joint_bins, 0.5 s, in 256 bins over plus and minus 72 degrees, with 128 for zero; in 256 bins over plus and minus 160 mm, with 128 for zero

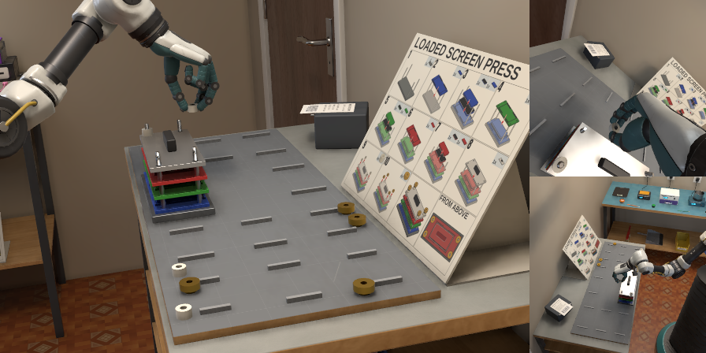R joints 27 11 98 -10 -94 31, 532 -355 1027, 0 1 -100, 80 -60 0, 12, tips 14 32 125, 24 59 126, 6 60 126, -10 43 56, -22 42 51. Torso joints 442. Base. Camera -453 -1275 1327, 75 58 -32, 60 -80 -7

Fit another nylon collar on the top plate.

132 114 124 113 128 130 0 128 128 128 128 128 128 128 128 128 128 128 128 128 128 128 128 128 128 128
